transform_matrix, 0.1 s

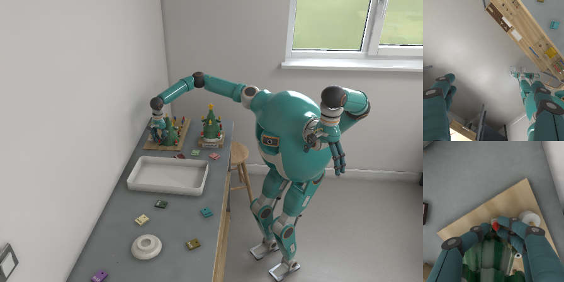R 518 -483 46, 1 -3 -100, 38 -93 4, 12, tips 0 -15 146, 12 15 147, -12 13 147. L 358 513 434, 0 0 -100, 0 -100 0, 126, tips 0 75 145, 12 -74 147, -12 -74 147. Base. Camera 1214 1164 1180, -45 -71 -55, -84 55 -3
right matrix: 0.927 0.376 0.013 0.518 0.376 -0.926 -0.034 -0.483 -0.001 0.036 -0.999 0.046; gripper: 0.012; thumb: 0.000 -0.015 0.146; index: 0.012 0.015 0.147; middle: -0.012 0.013 0.147
left matrix: 1.000 0.002 0.001 0.358 0.002 -1.000 -0.001 0.513 0.001 0.001 -1.000 0.434; gripper: 0.126; thumb: 0.000 0.075 0.145; index: 0.012 -0.074 0.147; middle: -0.012 -0.074 0.147
base: 0.000 0.000 0.000

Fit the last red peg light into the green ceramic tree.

right gripper: 0.016; thumb: 0.000 -0.017 0.146; middle: -0.012 0.015 0.147
